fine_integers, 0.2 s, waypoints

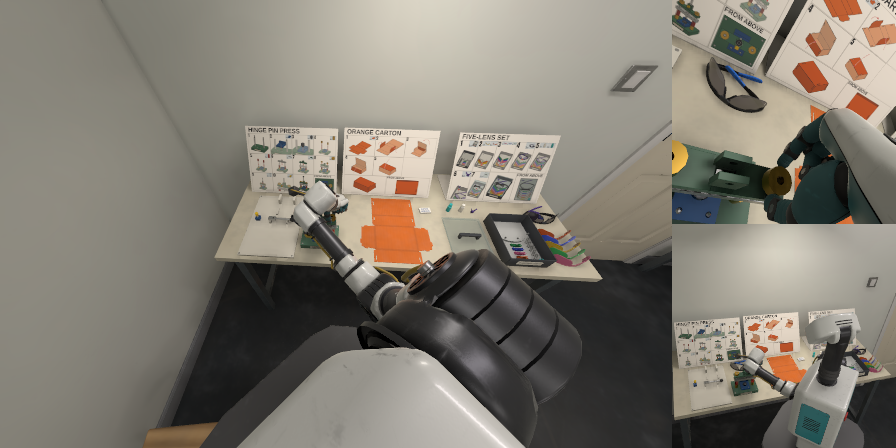R 468 -403 134, -1 0 -100, 46 -89 -1, 16, tips 13 25 124, 16 68 125, 7 44 70, -10 40 62, -21 40 56. Base. Head -41 51. Camera 49 -54 763, 47 -42 -78, -66 -75 0
46847,-40313,13360,-30492,-7343,177,1594,1311,2474,12408,1568,6783,12502,651,4354,6957,-972,4006,6159,-2123,3989,5580,0,0,0,-7227,8882

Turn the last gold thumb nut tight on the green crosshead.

46929,-40418,13394,-27393,-15222,81,1677,1376,2374,12402,1524,6826,12500,650,4354,7050,-973,4006,6252,-2087,3990,5590,-18,12,-2,-7220,8878
